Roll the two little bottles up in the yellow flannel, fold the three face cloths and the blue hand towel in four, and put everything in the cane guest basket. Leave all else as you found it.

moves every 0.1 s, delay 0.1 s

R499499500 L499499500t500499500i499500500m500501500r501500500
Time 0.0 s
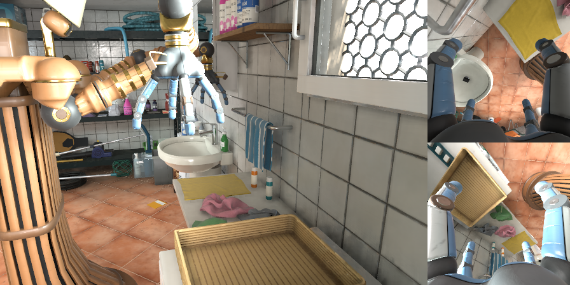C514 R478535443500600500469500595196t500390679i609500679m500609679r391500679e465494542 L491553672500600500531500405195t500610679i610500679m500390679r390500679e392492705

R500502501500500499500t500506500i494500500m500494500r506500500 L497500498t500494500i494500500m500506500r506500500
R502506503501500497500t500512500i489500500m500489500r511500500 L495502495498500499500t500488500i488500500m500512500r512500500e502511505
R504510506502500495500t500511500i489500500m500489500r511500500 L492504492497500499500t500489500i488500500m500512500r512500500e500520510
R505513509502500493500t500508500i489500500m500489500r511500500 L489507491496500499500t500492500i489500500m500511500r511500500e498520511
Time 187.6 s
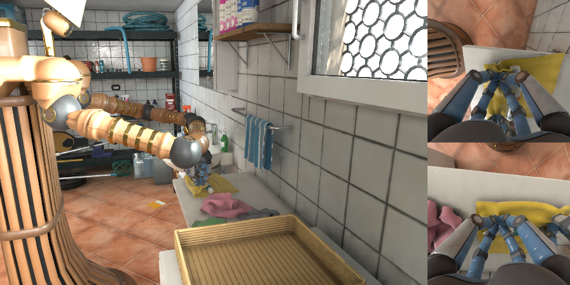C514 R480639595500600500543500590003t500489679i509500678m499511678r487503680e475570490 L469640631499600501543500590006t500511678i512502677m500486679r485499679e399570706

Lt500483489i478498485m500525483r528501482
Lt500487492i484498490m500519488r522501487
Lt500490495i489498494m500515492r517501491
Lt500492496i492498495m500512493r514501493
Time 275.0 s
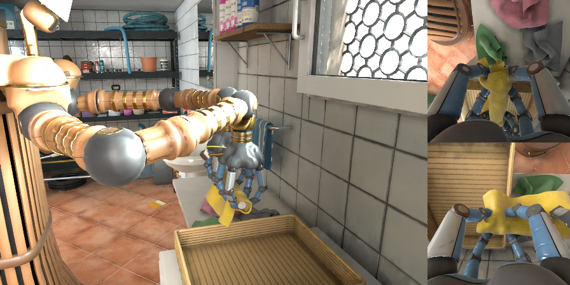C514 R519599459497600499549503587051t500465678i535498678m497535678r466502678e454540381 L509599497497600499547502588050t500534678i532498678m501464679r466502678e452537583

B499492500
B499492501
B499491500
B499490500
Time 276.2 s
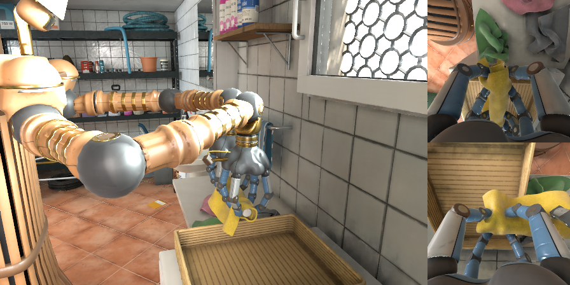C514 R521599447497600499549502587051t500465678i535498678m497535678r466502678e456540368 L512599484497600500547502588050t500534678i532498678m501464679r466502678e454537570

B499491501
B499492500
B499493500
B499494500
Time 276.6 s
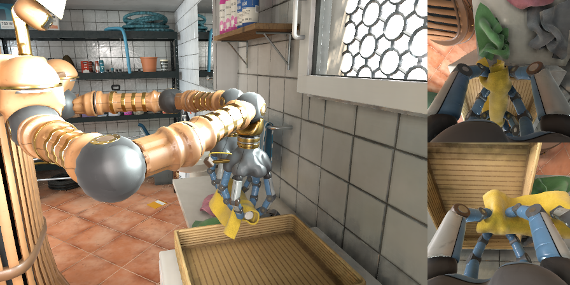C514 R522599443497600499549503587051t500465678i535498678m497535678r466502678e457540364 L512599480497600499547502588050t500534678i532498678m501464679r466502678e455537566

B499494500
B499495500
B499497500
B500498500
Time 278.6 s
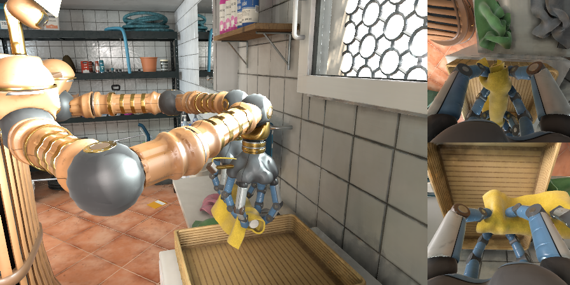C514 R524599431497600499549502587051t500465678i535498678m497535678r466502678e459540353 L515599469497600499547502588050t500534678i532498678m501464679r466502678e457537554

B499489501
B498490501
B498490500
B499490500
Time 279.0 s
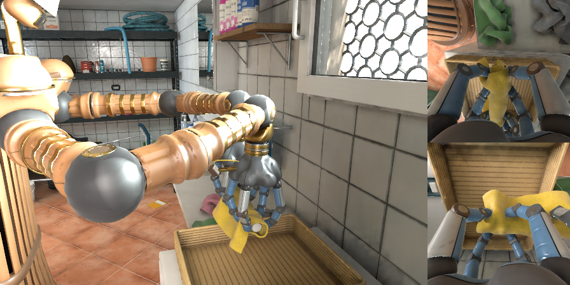C514 R525599428497600499549503587051t500465678i535498678m497535678r466502678e460540349 L515599465497600499547502588050t500534678i532498678m501464679r466502678e458537551

B499491500
B499492500
B499492500
B499492500
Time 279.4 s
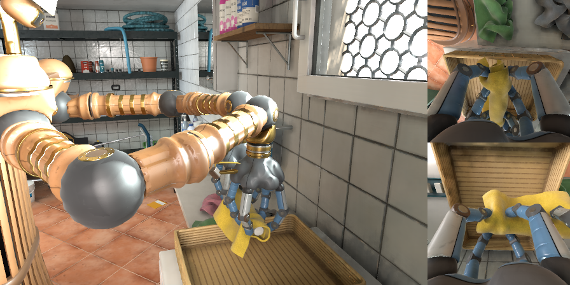C514 R526599423497600499549502587051t500465678i535498678m497535678r466502678e461540344 L516599461497600499547502588050t500534678i532498678m501464679r466502678e458537546

B499493500
B499494500
B499496500
B500497500
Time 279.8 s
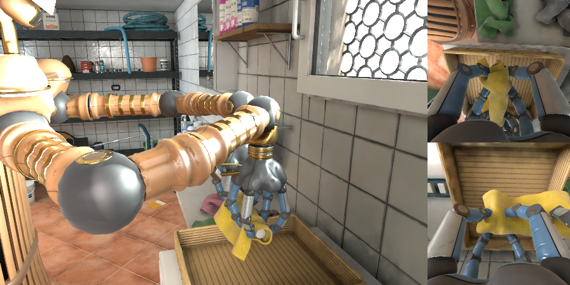C514 R526599420497600499549502587051t500465678i535498678m497535678r466502678e461540342 L517599458497600500547502588050t500534678i532498678m501464679r466502678e459537544

B500497500
hold
hold
B500499500
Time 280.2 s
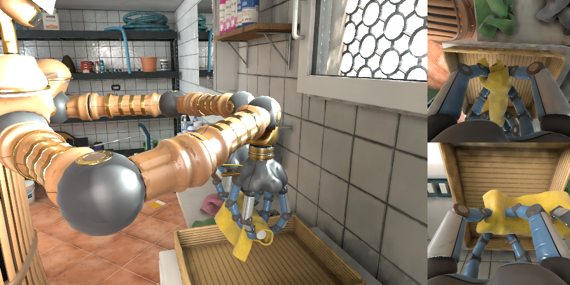C514 R526599420497600499549503587051t500465678i535498678m497535678r466502678e462540341 L517599457497600499547502588050t500534678i532498678m501464679r466502678e459537543

B499497500
B499495500
B499493500
B499492500
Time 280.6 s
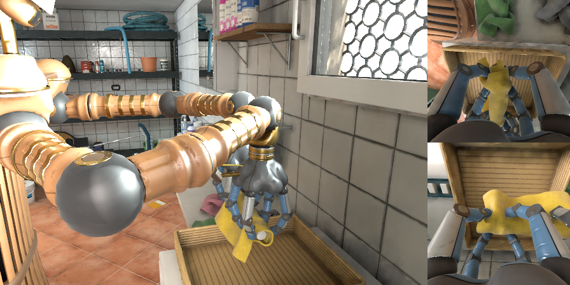C514 R526599419497600499549503587051t500465678i535498678m497535678r466502678e462540340 L517599456497600499547502588050t500534678i532498678m501464679r466502678e459537542

B499491500
B499490500
B499490500
B499491500
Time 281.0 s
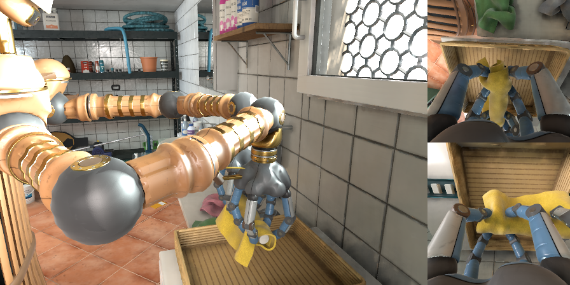C514 R527599414497600499549503587051t500465678i535498678m497535678r466502678e463540336 L518599452497600499547502588050t500534678i532498678m501464679r466502678e460537538

B499492500
B499493500
B499494500
B499495500
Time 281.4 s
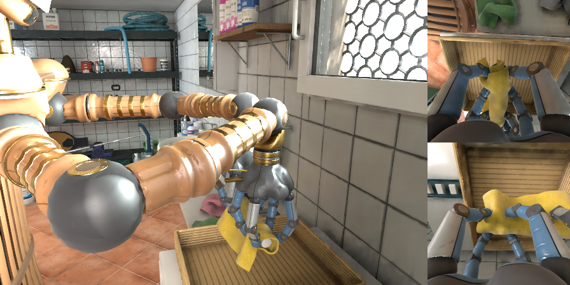C514 R528599411497600499549502587051t500465678i535498678m497535678r466502678e464540332 L519599448497600499547502588050t500534678i532498678m501464679r466502678e461537534

hold
hold
hold
R499502501500500497500 L499502501500500497500
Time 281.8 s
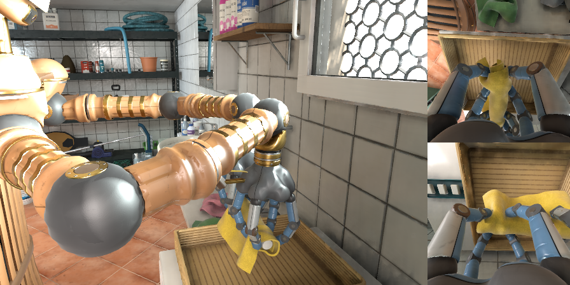C514 R528599410497600499549502587051t500465678i535498678m497535678r466502678e464540331 L519599447497600500547502588050t500534678i532498678m501464679r466502678e461537533

R499506499501500494500 L499506499501500494500
R500510498502500491500 L499510498502500492500
R500513498503500489500 L499513499503500489500
R499516498503500487500 L499516499504500487500
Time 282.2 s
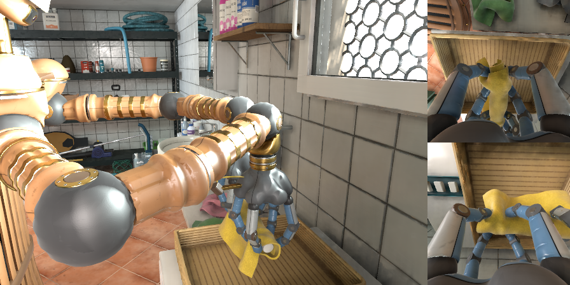C514 R529603409507600501549496587051t500465678i535498678m497535678r466502678e458544327 L519603446506600502547495588050t500534678i532498678m501464679r466502678e461538535

R499517498504500486500 L499517500504500486500
R499517498504500486500 L499517499503500486500e500501504
R498517499503500487500e477523487 L498516499503500487500
R498517499502500489500e480520490 L497517500502500490500
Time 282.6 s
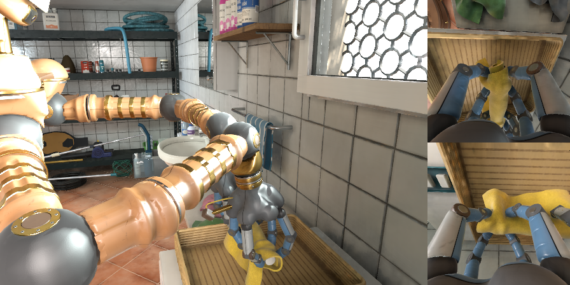C514 R530610409525597505547483587051t500465678i535498678m497535678r466502678e451552322 L520610446524597507545483588050t500533678i532498678m501464679r466502678e461539537

R497517499502500492500e483520493 L497518500501500493500
R497517499502500494500e485520495 L497518500501500494500
R497516498501500494500e485518495 L497516500502500494500
R495514498501500495500e486517496 L496513499502500494500
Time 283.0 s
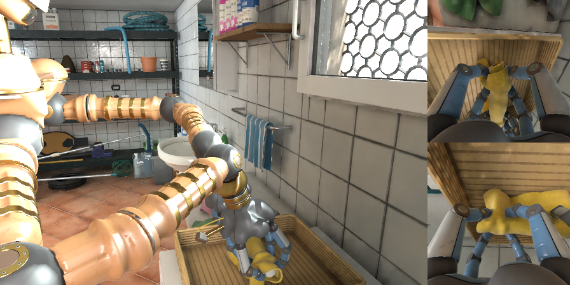C514 R530617408537593509544474586051t500465678i535498678m497535678r466502678e443560318 L520618445536593509542475587049t500533678i532498678m501464679r466502678e461541537

R494511498501500496500e487513496 L494510499501500496500
R493508498500500499500 L493507499499500500500
R492505498499500503500 L492505499499500503500
R489504497498500506500 L489505499499500505500
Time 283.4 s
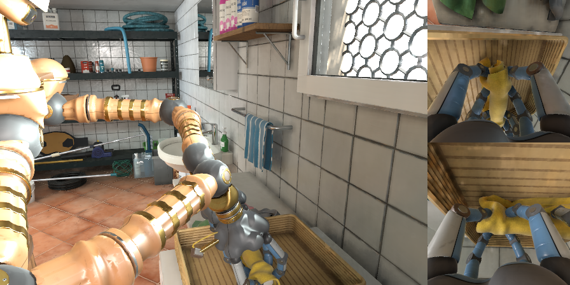C514 R527623407541591510543472586051t500465678i535498678m497535678r466502678e438565316 L518623444540591510541472587049t500533678i531498678m501464679r466502678e461544536

R487503496498500506500 L487504497498500506500
R487502496499500505500 L486502497498500505500
R487500496499500504500 L487500497499500504500
R489499497499500503500 L490499498499500503500
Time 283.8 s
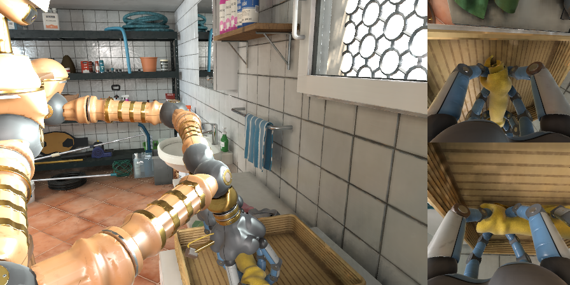C514 R523625406534594508545476586051t500465678i535498678m497535678r466502678e438564316 L513626443534594509543477587049t500533678i531498678m501464679r466502678e460546537

R493499498499500502500 L492499499499500503500
hold
hold
hold
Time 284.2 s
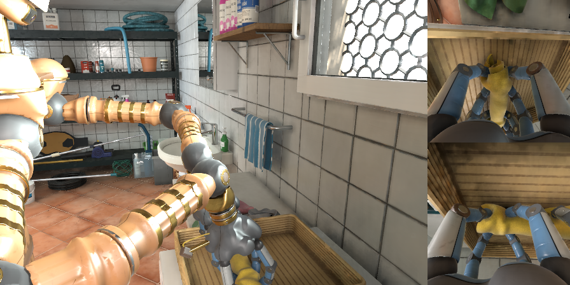C514 R520625405531595507545479586051t500465678i535498678m497535678r466502678e437563316 L510626442530595507544479587049t500533678i531498678m501464679r466502678e460546537

R497499499499500502500 L497499501500500501500
R495499499499500504500 L495500500499500503500
R494500498498500506500 L493500499499499506500
R492501498498500507500 L492501499498500508500
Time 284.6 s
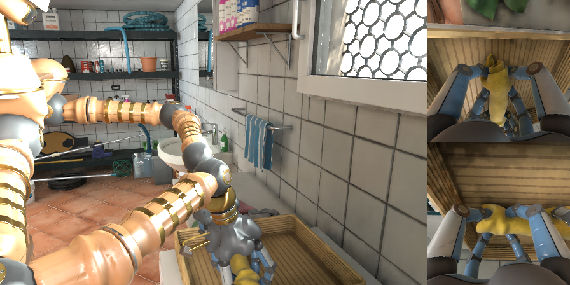C514 R519626404527596506546481587051t500465678i535498678m497535678r466502678e439562316 L509626442527596507545481587049t500533678i531498678m501464679r466502678e460548536

R491501498498500508500 L491501499498500508500
R490501497497500509500 L490502499498500509500
R490501497497500510500e513491505 L490502498497500510500r506498498
R491502497497500510500e513493506 L490502498497500510500
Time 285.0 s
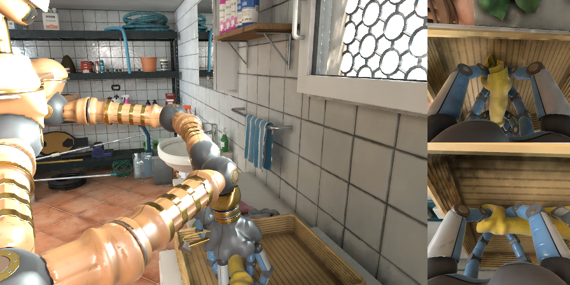C514 R514627403515599503548490587051t500465678i535498678m497535678r466502678e443559318 L505627440514599504547490588049t500533678i531498678m501464679r466502678e460551536

R490502497497500510500e513494507 L490502498497500510500
R490502497497500510500e512494506 L489503498498500510500
R490503497497500511500e514495508 L489503498498500510500
R491503497497500511500 L490502498497500511500t500497499m499508497
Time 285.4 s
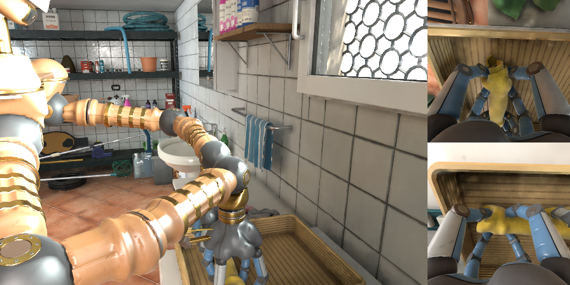C514 R510629401500600499549501587051t500465678i535498678m497535678r466502678e447556320 L500629439499600500547500588049t500533678i531498678m501464679r466502678e460554534

R491503498497500511500 L490503498497500512500i495502498
R491503498497500512500 L490504499497499511500
R491502497497500511500 L491503499497499510500e499507494
R492502498497500508500 L492502499497500509500
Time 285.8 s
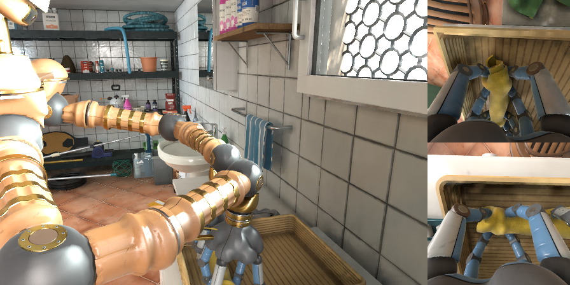C514 R506631400483598495548513587051t500466678i535498678m497535678r466502678e453556324 L496631437482598496546512588049t500533678i531498678m501464679r466502678e459558533

R494501498498500506500 L494501499498500506500r505498498
R496501499499500505500 L495501500499500504500i496502499m499507498
hold
R498500500
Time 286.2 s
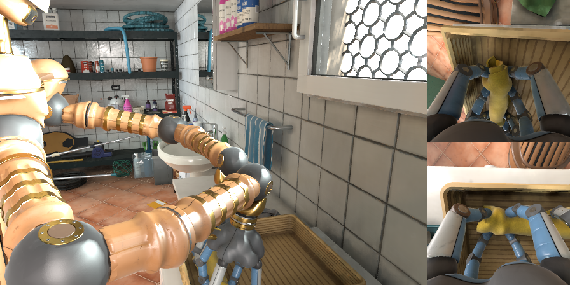C514 R504631399474596493546519587050t500466678i535498678m497535678r466502678e455556325 L494632437474596493545518588049t500533678i531498678m501464679r466502678e459560532

R498500500499500500500
Lt500498500i496502499m499507498r504498499
R499500500 Li497502499m499506498
R499499501
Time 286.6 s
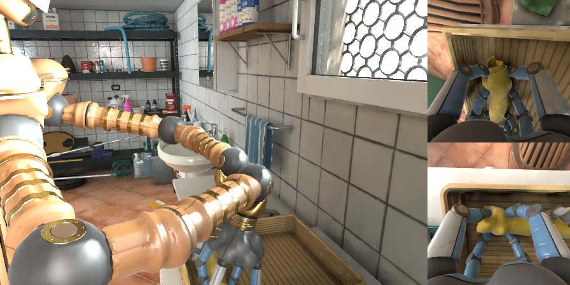C514 R504631399474596493546519587050t500465678i535498678m497535678r466502678e455556325 L494632437474596493545518588049t500533678i532498678m501464679r466502678e459560532

hold
hold
hold
R499499501
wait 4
R499500500t500501499i495502498m503496498r503498498 Lt500500499i499502499m498504498r502498499
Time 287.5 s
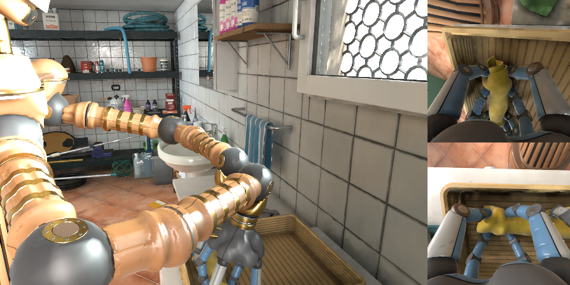C514 R504631400474596492546519586050t500465678i535498678m497535678r466502678e455556325 L494632437474596493545518588049t500533679i532498678m502464679r466502678e459560532

R499501499t500492500i506502500m503506500r493498500 Lt500510500i510502500m498494499r492498500
Rt500483501i516502501m503517501r482498501 Lt500519501i520502501m498484500r482498501
Rt500482501i518502501m502519502r480498502 Lt500519501i521502501m499483500r481498501
Ri516502500m502520502r484499501 L499499500t500512500m499485500r485499501
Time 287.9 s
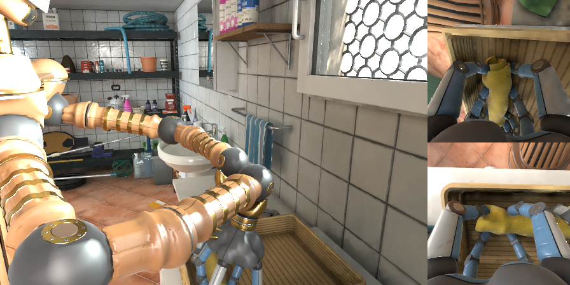C514 R504631399474596492546519587069t500453678i545499679m499542677r456501678e455556325 L494632437474596493545518588072t500546679i545499679m500454679r454500679e459560532

Ri508501500m501517501r493499500 Lt500508500m500493500r492500500
R499500501500500500500i502500500m500515501 Lt500505500m500498500r495500500
Rm499513502 Lt500504500r496500501
Rm499511502 Lr496500501
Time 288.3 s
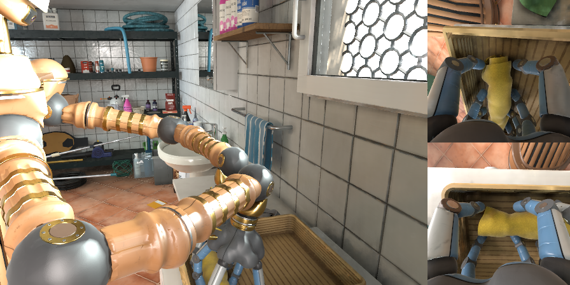C514 R504631399474596493546519587092t500445679i556500679m501556678r445500679e454556325 L494631437474596493545518588091t500556679i555500679m500445679r446500678e459560531

R500500501 L500501502
R501499500m500503501 L500500503t500501500i497500499m500502500r499500500
R502499500m499502501 L501500503t500496499i492500498m500507499r506501499
R501497501m499500501 L501498503t500491498i486500496m500513497r513501497
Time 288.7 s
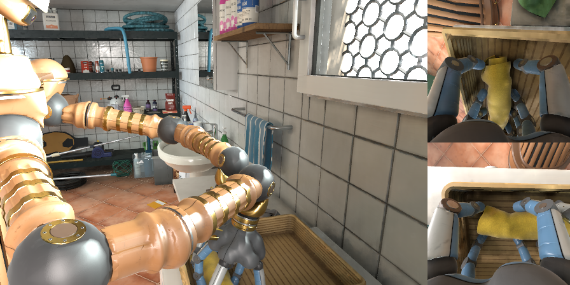C514 R505631399474596493546519587097t500445679i555500679m501561679r445500679e455556325 L495631437474596493545518588089t500556678i552500678m500447679r446499678e459560532

R500494501m498499501 L500494502t500489498i485500496m500515496r516501496
R499487501500500499500m499496500e503486500 L499487501t500503501i507500501m500494501r494500501
R499480501m500494499e503473498 L499480500501500499500i513500503r489500503
R500473501501500497500e500470496 L499473501501500496500r487500503
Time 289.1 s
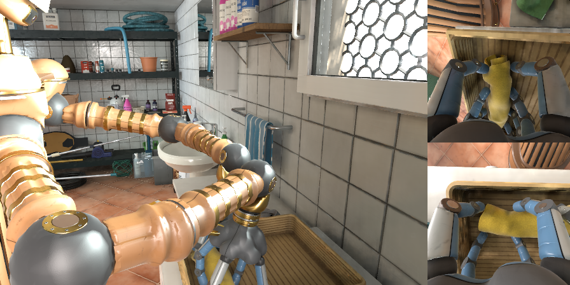C514 R505628399475597493546519587095t500445679i555500679m500560680r445500679e455553325 L495628438474596493545518588079t500551678i546500677m500453677r453500677e459559532

R500466501502500495500m500496499 L500466501501500494500t500502501i505500501r495500501
R501461503502500492500m500498500 L502461503502500493500r499500500e503475501
R503460506502500490500 L503459505503501491500e502469504
R504465508502500491500 L504465508502500491500e502474505
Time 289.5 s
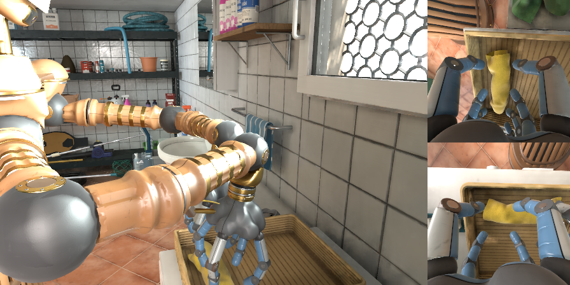C514 R507610400486599495548511587091t500445679i555500679m500555679r445500679e452539322 L497611439485599497547510588090t500555679i554500679m500445679r445500679e461546535

R505472509502500493500 L505473509502500492500
R504482507502500495500 L504482507501500495500
R501492504 L501492503
hold
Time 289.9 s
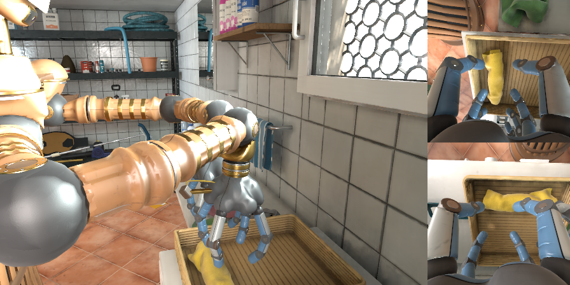C514 R509602403494600498549505587091t500445679i555500679m500555679r445500679e451536321 L499603442493600498547505588090t500555679i554500679m500445679r445500679e461541538

hold
hold
hold
L498499502
R498499501 L498499502
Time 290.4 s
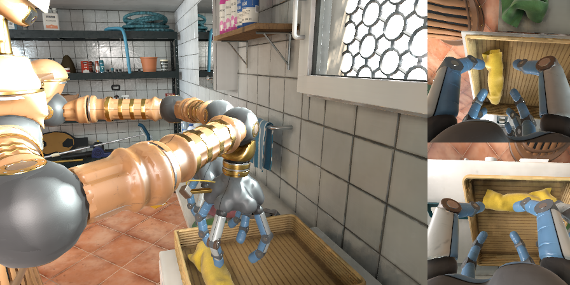C514 R509602403494600498549505587091t500445679i555500679m500555679r445500679e451536321 L499603441493600498547505588090t500555679i554500679m500445679r445500679e461541538

R498499502
L498499501
hold
hold
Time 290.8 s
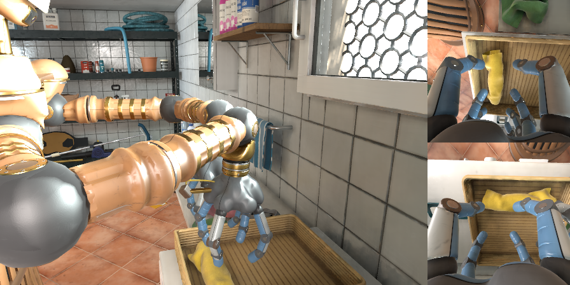C514 R509602403494600498549505587091t500445679i555500679m500555679r445500679e451536321 L499603442493600498547505588090t500555679i554500679m500445679r445500679e461541538

R499495506 L499496508
R499491513 L499492516
R500487521 L500487525
R502486527 L500485532e497492523
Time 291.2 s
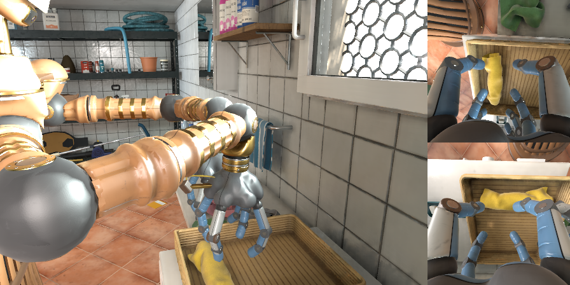C514 R509600407494600498549505587091t500445679i555500679m500555679r445500679e453535322 L499601446493600498547505588090t500555679i554500679m500445679r445500679e460541541

R502489532 L500488537
R502493534e524495521 L500493541501501500500
R502497535500500499500e524495523 L499497543501501499500
R502498536501500498500 L498498543
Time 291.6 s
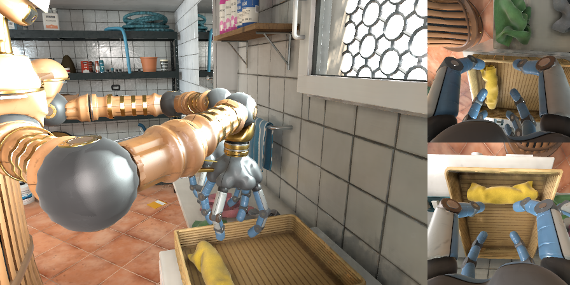C514 R511596423494600497549505587091t500445679i555500679m500555679r445500679e465531333 L500596465494600499548504588090t500555679i554500679m500445679r445500679e456538559

R501499536501500498500 L498499543501500499500e489501534
R501500535 L498499543501500499500e487499534
R502501536501500498500 L498500544501501499500e486500534
R502501537 L498501544e485503531
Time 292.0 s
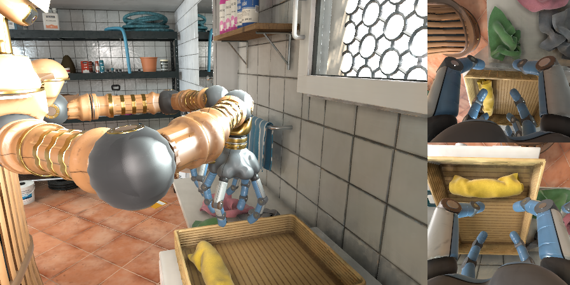C514 R512597439497600498549503587091t500445679i555500679m500555679r445500679e475531344 L499597485497600499548502588090t500555679i554500679m500445679r445500679e450538575

R501501537501500498500 L497501544501500499500e483502533
R501502537 L497501545
R501503536500500498500 L496502545501501499500
R501503536 L496503544500501499500
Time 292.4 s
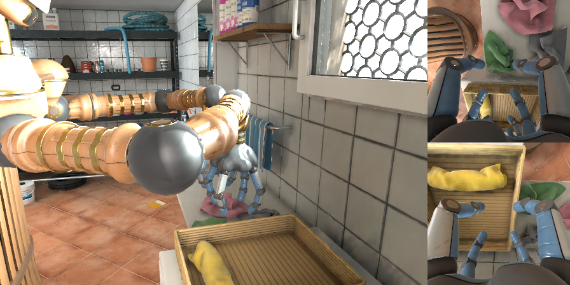C514 R513598455499600498549502587091t500445679i555500679m500555679r445500679e483532357 L499598504498600500549501587090t500555679i554500679m500445679r445500679e442540590

R501503533501500498500e515501528 L496504540500500499500e480503527
R501503528e512501524 L497504534501500499500
R500503519e508502516 L497503524
R499502512 L497502515
